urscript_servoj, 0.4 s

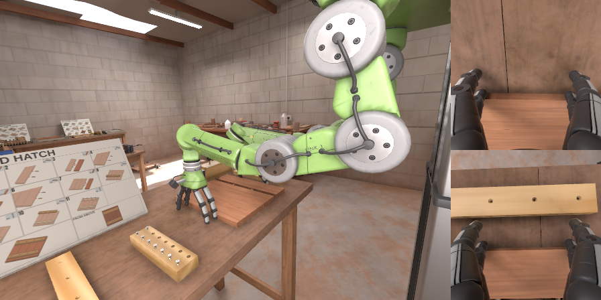R joints -23 -5 62 43 97 142 -40, 501 -139 27, 0 -46 -89, -100 1 0, 126, tips 18 -74 147, 18 74 147, -18 73 147, -18 -74 147. L joints 3 -17 77 42 134 127 -49, 504 225 17, 1 1 -100, 100 0 1, 126, tips 19 74 147, 18 -74 146, -18 -73 146, -18 74 146. Torso joints 689. Base. Camera -12 627 364, 65 -73 -21, -75 -66 -6
servoj([-0.3950, -0.0807, 1.0885, 0.7531, 1.6953, 2.4846, -0.6978]) # right
rq_move(0) # right
set_thumb([0.018, -0.074, 0.147]) # right
set_index([0.018, 0.074, 0.147]) # right
set_middle([-0.018, 0.073, 0.147]) # right
set_ring([-0.018, -0.074, 0.147]) # right
servoj([0.0565, -0.2959, 1.3427, 0.7330, 2.3455, 2.2109, -0.8467]) # left
rq_move(0) # left
set_thumb([0.019, 0.074, 0.147]) # left
set_index([0.018, -0.074, 0.146]) # left
set_middle([-0.018, -0.073, 0.146]) # left
set_ring([-0.018, 0.074, 0.146]) # left
set_torso([0.689])
set_base([0.000, 0.000, 0.0000])

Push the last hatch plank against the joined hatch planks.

servoj([-0.4147, 0.0103, 1.0545, 0.6749, 1.6653, 2.5814, -0.6160]) # right
set_middle([-0.018, 0.074, 0.147]) # right
servoj([0.0339, -0.2918, 1.3225, 0.7556, 2.3383, 2.2364, -0.7145]) # left
rq_move(1) # left
set_middle([-0.018, -0.074, 0.146]) # left
set_base([0.000, 0.000, 0.0004])
